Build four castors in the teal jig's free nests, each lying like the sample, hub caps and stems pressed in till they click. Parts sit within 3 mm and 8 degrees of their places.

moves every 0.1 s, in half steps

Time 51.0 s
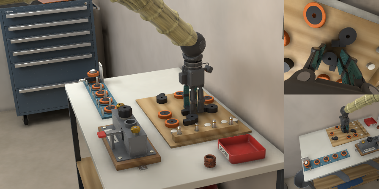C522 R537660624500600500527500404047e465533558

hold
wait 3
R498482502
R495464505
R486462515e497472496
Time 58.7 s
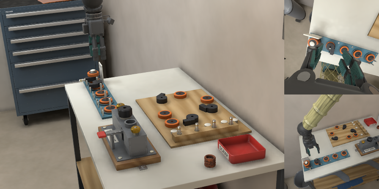C522 R448625695500600501527500404060e439488606

R534430475e507466450
R552450462e516480444
R566478451e524498443
R575498445e528512446
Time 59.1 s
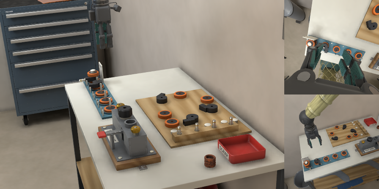C522 R459614687500600500527500404060e442483594

R579512442500498500500e531520447
R582518440e531524447
R582520438e529526450
R584518437e527528450
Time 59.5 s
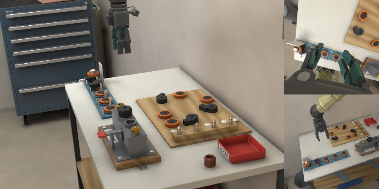C522 R476617674500600501528501404060e448488582

R582520436500498500500e525528450
R581520434e525528450
R579520432e523528449
R576520429e519526450
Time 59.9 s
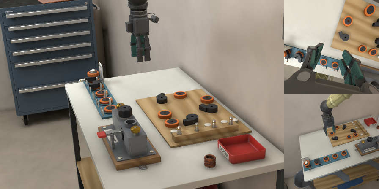C522 R494621660499600501529501404060e454494570

R574520427498498498500e517528450
R571518425e517528448
R567520422
R564520421
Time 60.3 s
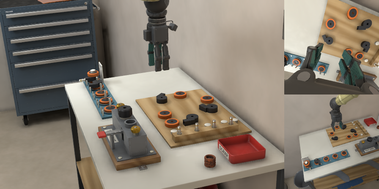C522 R510626643500600500530500405060e458501559

R562522417e512528445
R559522416500498500500
R559522416
R557522414500498498500
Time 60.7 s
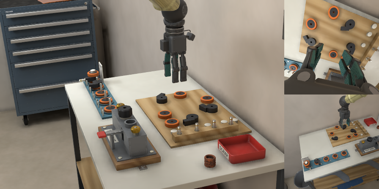C522 R522630627499600500530501405060e460507547

R550522421e508530456
R546528428e506534458
R538546442e509544474
R532560455
